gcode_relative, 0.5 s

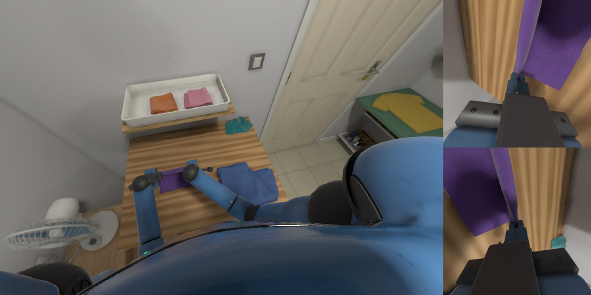R 504 40 845, 55 -1 -83, 83 -2 55, 5. L 507 245 843, 55 -1 -83, -83 2 -55, 4. Base. Camera 98 -18 1629, 53 -14 -84, -26 -97 0

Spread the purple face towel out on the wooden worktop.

T1 G91 G1 X-34.7 Y0.8 Z-31.2 A-0.2 B-10.4 C0.4 S2.8
T2 G91 G1 X-33.3 Y0.2 Z-31.8 A-0.1 B-9.7 C0.0 S2.0
